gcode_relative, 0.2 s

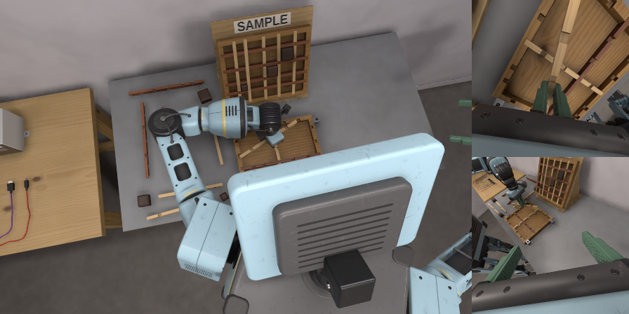R 531 -314 350, 5 81 -58, 100 -9 -3, 110. L 380 183 104, -1 -10 -100, -62 -78 8, 11. Base. Camera 59 201 1113, 21 7 -98, 32 -95 0

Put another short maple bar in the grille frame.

T2 G91 G1 X6.3 Y-26.6 Z-1.1 A-0.9 B-0.6 C12.0 S0.0
